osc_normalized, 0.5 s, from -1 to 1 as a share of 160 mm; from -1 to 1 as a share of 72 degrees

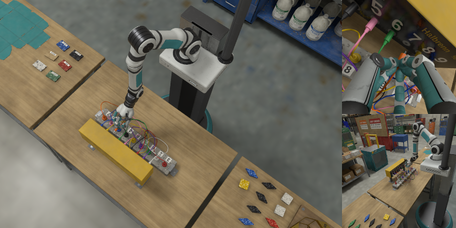R 552 -93 188, 67 1 -74, -21 -95 -21, 8, tips 0 -12 144, 9 -3 143, 7 9 144, -6 11 144, -11 -6 145. Base. Camera 1022 525 1965, -37 -22 -90, -61 79 6

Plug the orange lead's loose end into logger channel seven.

[0.039, -0.002, -0.138, -0.001, -0.001, -0.005, 1.00, 0.000, 0.000, 0.000, 0.000, 0.000, 0.000, 0.000, 0.000, 0.000, 0.000, 0.000, 0.000, 0.000, 0.000, 0.000, 0.000, 0.000, 0.000]
